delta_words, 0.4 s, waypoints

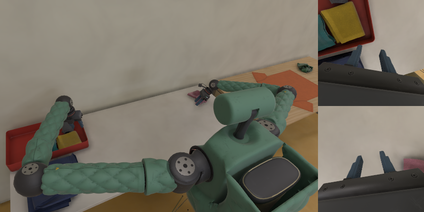R 413 1087 1363, -54 84 -10, 1 13 99, 44. L -427 981 915, 15 98 13, 99 -16 4, 46. Base. Camera 1990, 6 65 76, 100 -9 0

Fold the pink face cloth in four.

R right 3 down 9 away 25 tipnear 2 cw 17 tipright 10 L right 75 up 1 away 22 tipaway 8 cw 16 tipright 8 B500500500
